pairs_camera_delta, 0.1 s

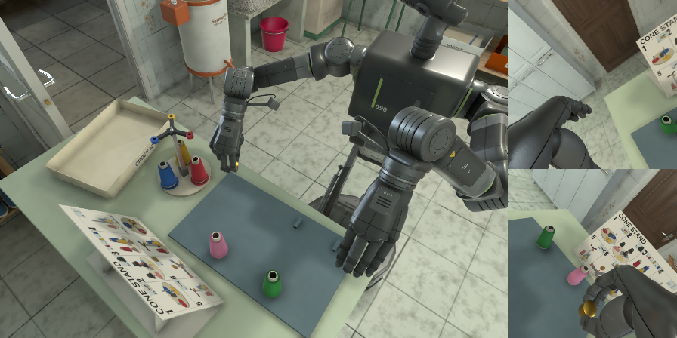R -56 -14 925, 2 63 78, -33 74 -59, 16, tips 14 30 125, 24 61 126, 6 61 125, -10 42 56, -22 41 51. L 189 129 613, 2 62 78, 56 -65 51, 96, tips 15 12 123, 21 -106 124, 4 -106 125, -13 -107 122, -28 -104 102. Camera 941, -1 -62 -78

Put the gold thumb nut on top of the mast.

R: position x=-45 y=-37 z=+3 rotation rx=+0.2 ry=-0.1 rz=+0.1 grip=-15 thumb thumb_x=+3 thumb_y=+21 thumb_z=-7 index index_x=-2 index_y=-13 index_z=-5 middle middle_x=+0 middle_y=-8 middle_z=-4 ring ring_x=+0 ring_y=+0 ring_z=+0 little little_x=+0 little_y=+0 little_z=+0 | L: position x=+0 y=+0 z=+0
